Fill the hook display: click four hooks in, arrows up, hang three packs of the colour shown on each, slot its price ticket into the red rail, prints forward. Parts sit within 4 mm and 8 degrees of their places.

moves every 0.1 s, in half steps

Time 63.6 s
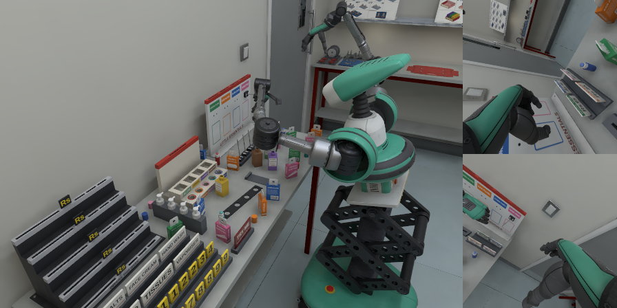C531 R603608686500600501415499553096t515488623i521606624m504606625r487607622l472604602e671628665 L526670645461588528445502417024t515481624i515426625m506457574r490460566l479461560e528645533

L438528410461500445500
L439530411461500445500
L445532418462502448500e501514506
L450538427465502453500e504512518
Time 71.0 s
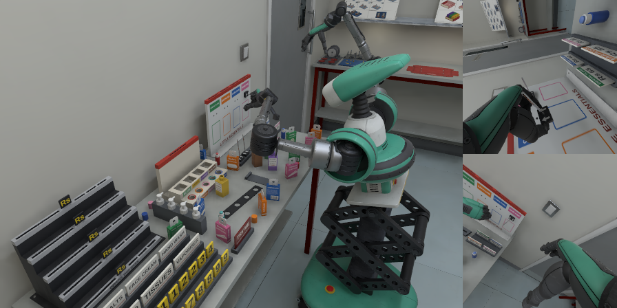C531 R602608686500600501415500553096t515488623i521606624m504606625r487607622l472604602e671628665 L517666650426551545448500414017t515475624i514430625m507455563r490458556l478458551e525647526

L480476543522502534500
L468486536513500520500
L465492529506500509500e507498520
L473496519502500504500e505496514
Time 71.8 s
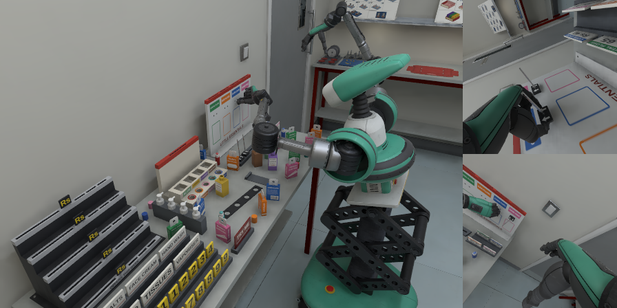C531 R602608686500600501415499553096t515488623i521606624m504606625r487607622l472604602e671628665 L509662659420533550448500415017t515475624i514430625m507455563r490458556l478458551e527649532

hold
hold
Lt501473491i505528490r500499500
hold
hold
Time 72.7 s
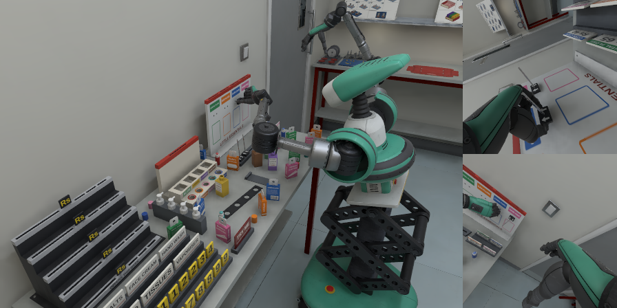C531 R602608686500600501415500553096t515488623i521606624m504606625r487607622l472604602e671628665 L508662659419533549448499414017t513475624i516430625m507455563r490457556l478458551e527649533

L494498505
L494500505
L494500505
L492500504
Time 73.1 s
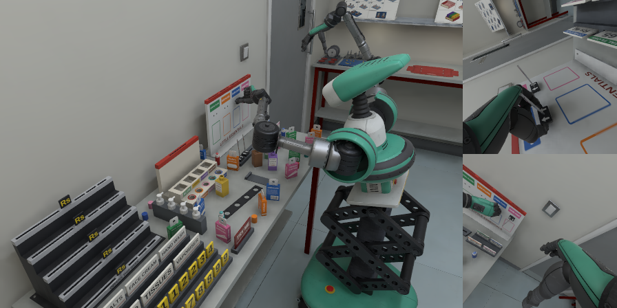C531 R602608686500600501415499553096t515488623i521606624m504606625r487607622l472604602e671628665 L507662661419533548449499414017t513475624i516430625m507455563r490457556l478458551e528648534

L489500504
L491500506
hold
Lt504473491
L497500500
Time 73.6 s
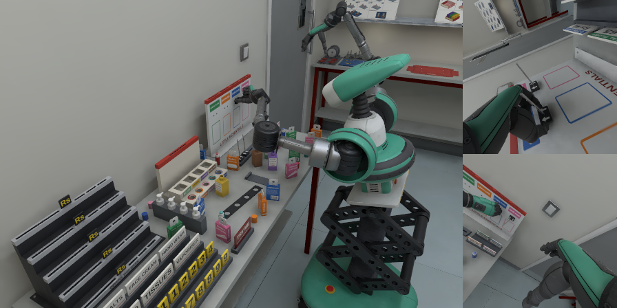C531 R602608686500600501415499553096t515488623i521606624m504606625r487607622l472604602e671628665 L506662661419532548449499414017t514475624i515430625m507455563r490457556l478458551e528648534

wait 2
Lt501486497i501514497
Lt499500500i500501500
Lt500501500i500499500
Lt500501500i500499500
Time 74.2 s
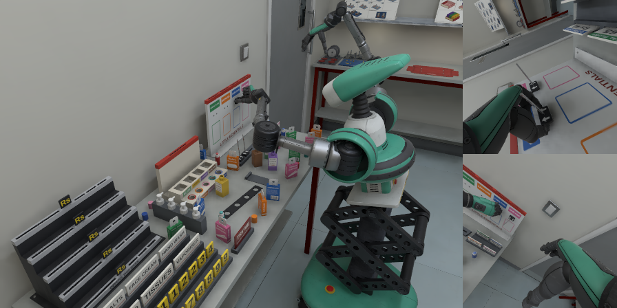C531 R603608686500600501415499553096t515488623i521606624m504606625r487607622l472604602e671628665 L506662661419532548449499414020t514477624i515429625m507455563r490457556l478458551e528648534

Lt500501500i500498500
Lt500502500i500498500
Lt500507500i500494500m500501504r500502503l501502502
Lt500508500i500495500m500501506r500503504l501502503
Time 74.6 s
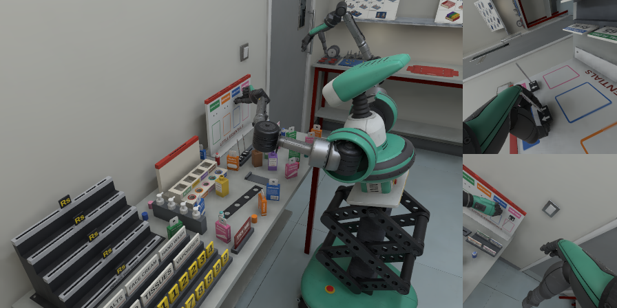C531 R602608686500600501415499553096t515488623i521606624m504606625r487607622l472604602e671628665 L506662661419532548449499414023t515479624i515425625m507455563r490457557l478459551e528648534

Lt501508500i500498500m500500506r500502507l500502506
Li500501500m500500506
L502500497m500500505r500500504l500501503
L510498493m500501504r500500502l501500502
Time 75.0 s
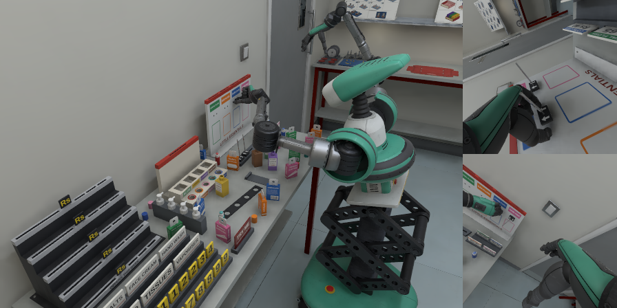C531 R602608686500600501415499553096t515488623i521606624m504606625r487607622l472604602e671628665 L506662661419532548449499414031t515486624i515424626m507456572r490460564l478461557e528648534

L519498495498500496500t500498500r500500502
L526498502496500492500t500497500m500500501r500500502l500500502
L524500511494500491500
L519500515494500491500l500500501
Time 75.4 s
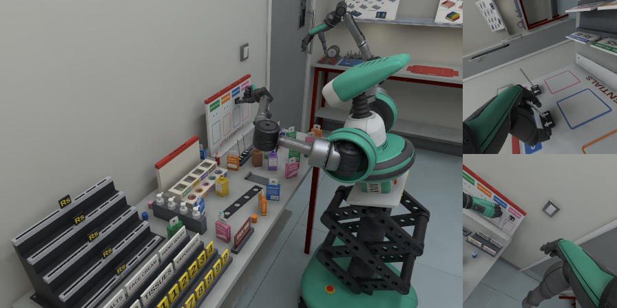C531 R602608686500600501415499553096t515488623i521606624m504606625r487607622l472604602e671628665 L510662662420537547449499414029t516484624i515424626m507457574r490460566l478461559e528647535

L513500512495500494500
hold
L503498500498500499500
hold
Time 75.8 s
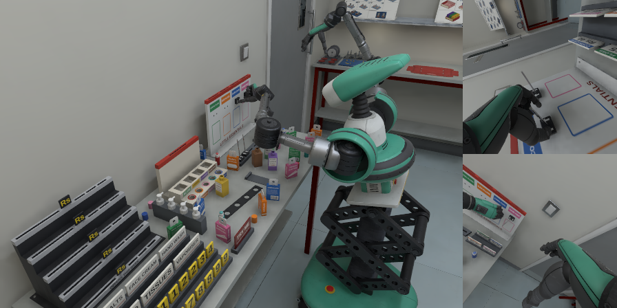C531 R602608686500600501415500553096t515488623i521606624m504606625r487607622l472604602e671628665 L512662663421541546449499414029t516483624i515424626m507456574r490460566l479461560e530646537

hold
L500500500
hold
L496500502
L495500504
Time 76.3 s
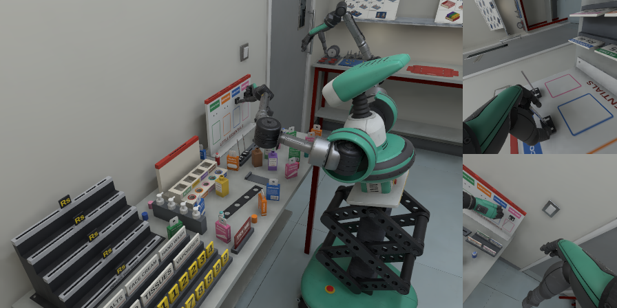C531 R602608686500600501415499553096t515488623i521606624m504606625r487607622l472604602e671628665 L511662663421541546449499414029t516483624i515424626m507456574r490460566l479461560e530646538

L494498505
L492498507503502500500
L490498507
L485500506500500500500t498498500
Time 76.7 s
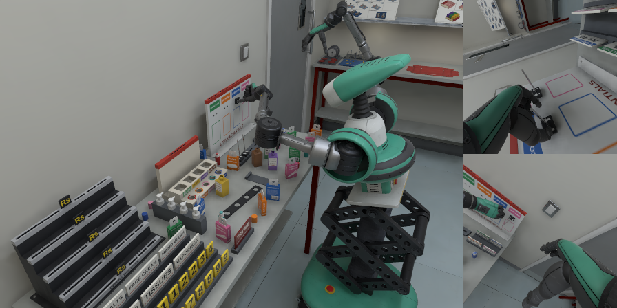C531 R603607685500600501415499553096t515488623i521606624m504606625r487607622l472604602e671628665 L511662664422540547448500414030t518485624i515424626m507456574r490460566l479461560e530647538

L484502508t497497500
L480504510t496496500
L477506510t495495500
L473506512t493494500
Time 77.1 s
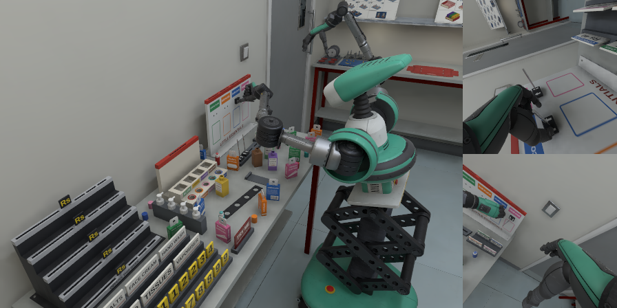C531 R603607685500600501415499553096t515488623i521606624m504606625r487607622l472604602e671628665 L510661665421541546449500414032t520486624i515424626m507456574r490460566l479461560e531646540

L469508514t492493500
L465508513t490492500
L461512515t488490499
L458514516t486489499
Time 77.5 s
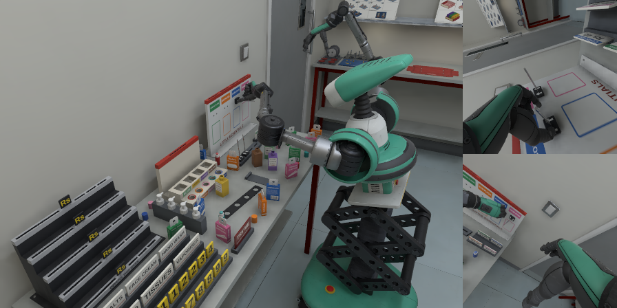C531 R604607684499600501415499553096t515488623i521606624m504606625r487607622l472604602e671628665 L510660666421541545450500413033t523488625i515424626m507456574r490460566l479461560e532646541

L456514515t484487499
L491510506498500499500t482486498
Lt481485498
L492506511t482487497
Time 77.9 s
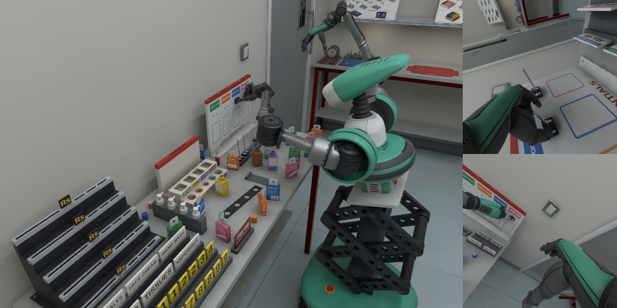C531 R602608685500600501415499553096t515488623i521606624m504606625r487607622l472604602e671628665 L511661666420543542453500412031t516486625i515424626m507456574r490460566l479461560e532646542

Lt486486497
Lt485485497
hold
L487502508t494491499i500502500
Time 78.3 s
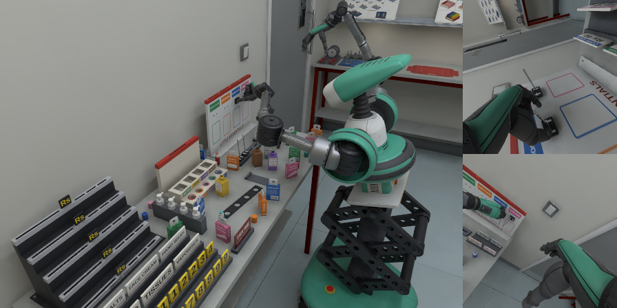C531 R603607685500600501415499553096t515488623i521606624m504606625r487607622l472604602e671628665 L511661665420542543453500412031t516485625i515424626m507456574r490460566l479461560e532646542

L492502501500508503500t498491499i501507499r500500499l500500499
L502502494500510503500t499482497i501516497m500500497r500500497l500500498
L520504480500510503500t500472493i503524493l501500497
L543502463500510503500t499499500i499495501m500500501r500500501l500500501
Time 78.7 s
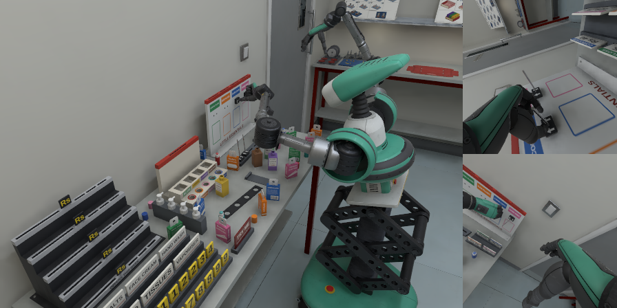C531 R602608686500600501415500553096t515488623i521606624m504606625r487607622l472604602e671628665 L511662664421541546450499413012t513475623i517440622m507456571r490460564l479461558e530647538

L570498450t502506501
L575498441498506496500t505513503l500500502e484488458
L558498436492504487500t504507501e487482455
L526504432484500475500t501501500i500498500
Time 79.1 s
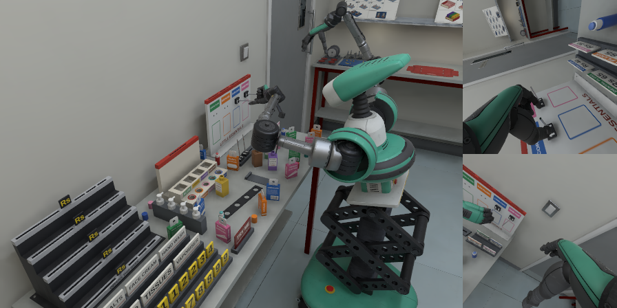C531 R603608686500600501415499553096t515488623i521606624m504606625r487607622l472604602e671628665 L526662651425546548446500416026t516483625i515427625m507456574r490460566l479461560e526645529

L494514428475500463500
L470520427468500453500t499498500
L457522427464500448500
L453524427464502445500
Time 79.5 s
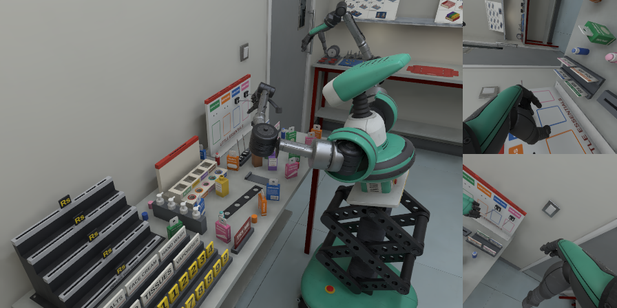C531 R602608686500600501415499553096t515488623i521606624m504606625r487607622l472604602e671628665 L521667636445576534446499416025t515481625i515426625m507456574r490460566l479461560e524644520

L450528427464502445500
L450528427464500445500
L449528428462500444500
L450530430464502445500
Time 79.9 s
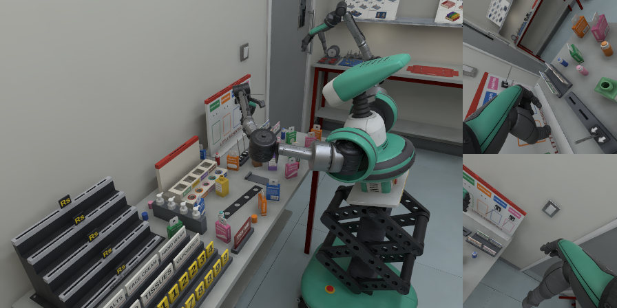C531 R602608686500600501415499553096t515488623i521606624m504606625r487607622l472604602e671628665 L511673620480597513446500416025t515481625i515426625m507456574r490460566l479461560e523648517

L452536434464502448500
L459542441468500453500e504512531
L470550457472500461500e506514535
L481560473479500469500e506522535
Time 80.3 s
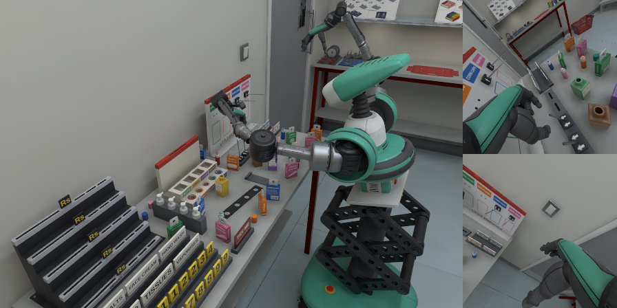C531 R602608686500600501415499553096t515488623i521606624m504606625r487607622l472604602e671628665 L505683609511599493445500416025t515481625i515426625m507456574r490460566l479461560e524652523

L491572488483500477500e507530533
L498574496488500483500
L503568500490500487500
L502556501493500490500
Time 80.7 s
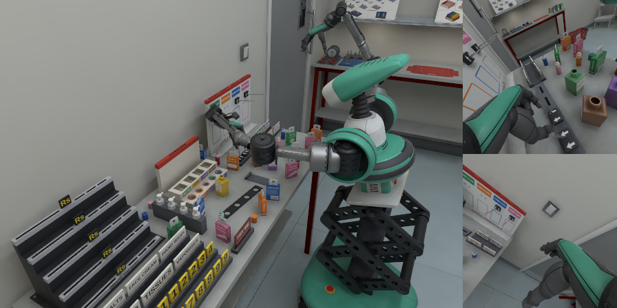C531 R602608686500600501415500553096t515488623i521606624m504606625r487607622l472604602e671628665 L505697607524596484445500416025t515481625i515426625m507456574r490460566l479461560e525658529

L502538501495500494500
L500522500496500495500
hold
hold
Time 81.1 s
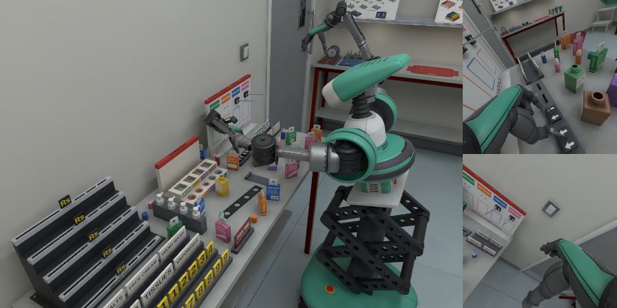C531 R602608686500600501415499553096t515488623i521606624m504606625r487607622l472604602e671628665 L505702607527595482445500416025t515481625i515426625m507456574r490460566l479461560e527661532

hold
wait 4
L501500498
L504500498
L505502496500498500500
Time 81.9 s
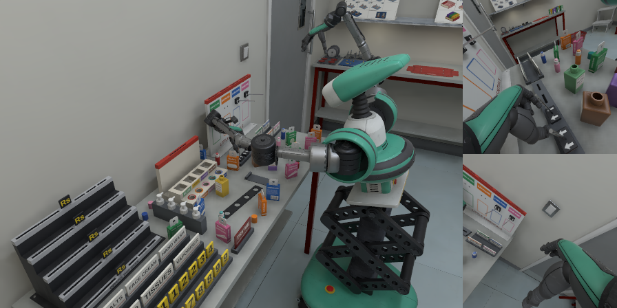C531 R602608686500600501415500553096t515488623i521606624m504606625r487607622l472604602e671628665 L506702607527595483445500416025t515481625i515426625m507456574r490460566l479461560e526661532

L508502496500496500500
L509502494500496500500
L509504494500496500500
L509504494500496500500
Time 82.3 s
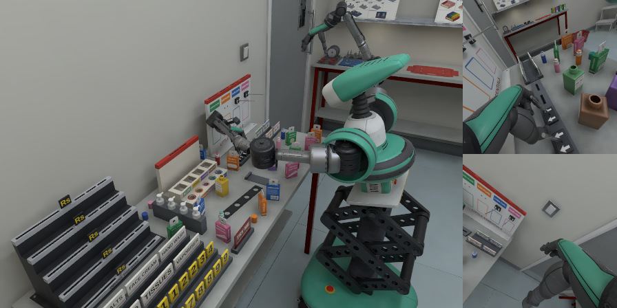C531 R602608686500600501415499553096t515488623i521606624m504606625r487607622l472604602e671628665 L507703606527595483448500415025t515481625i515426625m507456574r490460566l479461560e525662528

L509504494500496500500
L511502496500496500500
L508504496500496500500
L505506496
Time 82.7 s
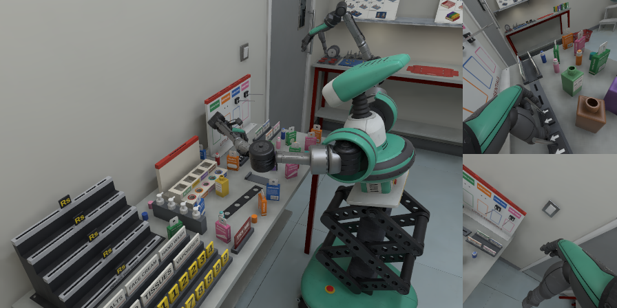C531 R602608686500600501415499553096t515488623i521606624m504606625r487607622l472604602e671628665 L509703606528595484450500413025t515481625i515426625m507456574r490460566l479461560e524663524

L503510500
L501512498
L501512498
L501510498
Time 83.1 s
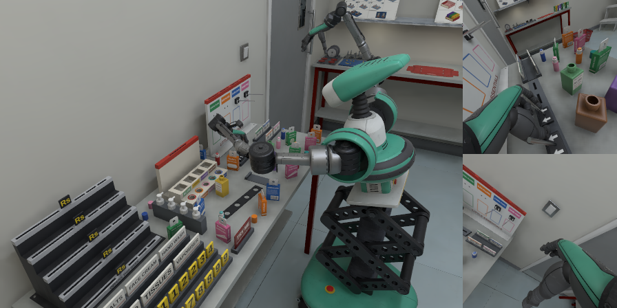C531 R602608686500600501415500553096t515488623i521606624m504606625r487607622l472604602e671628665 L510706605528595484450500413025t515481625i515426625m507456574r490460566l479461560e524665523

L500506500
L500508500
hold
L500500500
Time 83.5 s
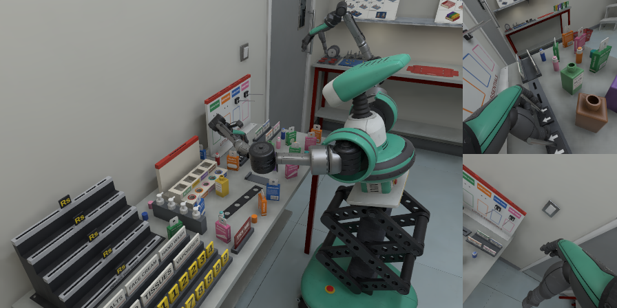C531 R603608686500600501415499553096t515488623i521606624m504606625r487607622l472604602e671628665 L510706606527595484450500413025t515481625i515426625m507456574r490460566l479461560e524665523

hold
hold
hold
hold
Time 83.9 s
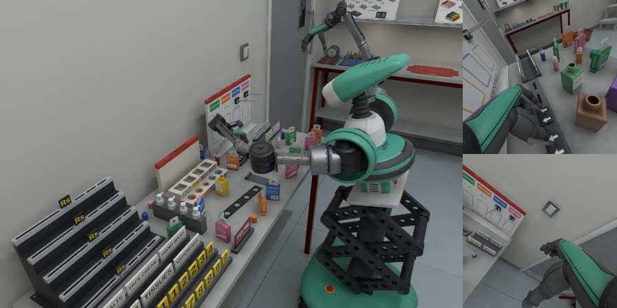C531 R603608686500600501415499553096t515488623i521606624m504606625r487607622l472604602e671628665 L510706606528595484450500413025t515481625i515426625m507456574r490460566l479461560e524665523

Lt499499499
L501500498t500495500i500504500
L501498498i500505500
hold
Lt500499500i500501500
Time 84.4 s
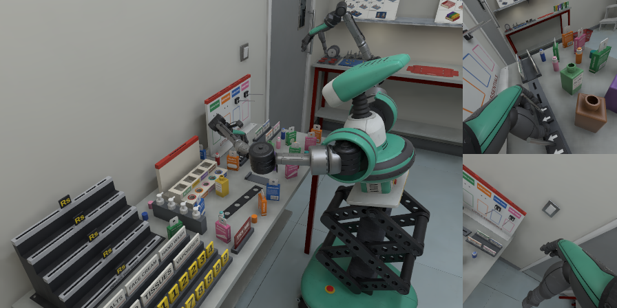C531 R602608686500600501415499553096t515488623i521606624m504606625r487607622l472604602e671628665 L510706605528595484450500413020t515478625i515429626m507456574r490460566l479461560e524665523

Lt500491498i501509498m500500499r500500499l500500499
Lt501480495i502519495m500500497r500500497l501500497
Lt502472491i504528491
Li504527491m500500497r500500497l501499497
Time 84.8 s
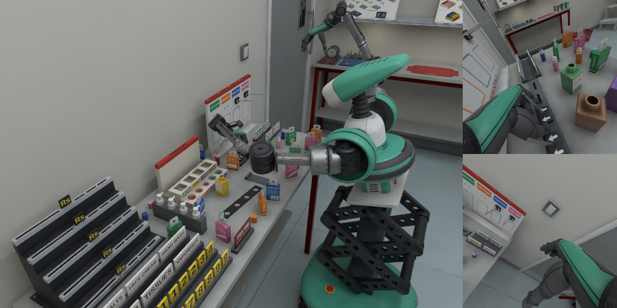C531 R602608686500600501415499553096t515488623i521606624m504606625r487607622l472604602e671628665 L510706605528595484450500413017t515476624i516431625m507456571r490460563l479461557e524665523

Lt503472490i504528490m500500497r500500497l501500497
L500498500m500500497l500500498
L500496500t503472491m500500497r500500497l500500498
L500488500
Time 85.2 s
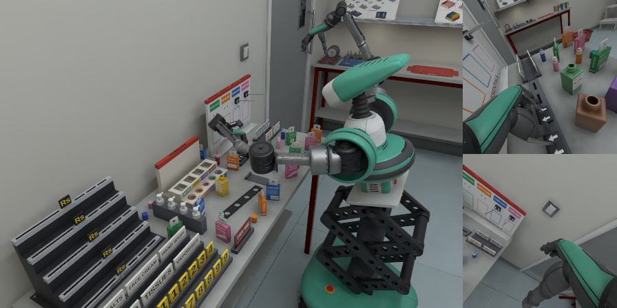C531 R602608686500600501415500553096t515488623i521606624m504606625r487607622l472604602e671628665 L510706605528595484450500413017t515475624i514431625m507456568r490460560l479461554e524665523

L501480498m500500497r500499497l500499498
L502468501502500504500
L501454506506500509500m500500497l500499498
L502444511513500520500m500499498r499499498
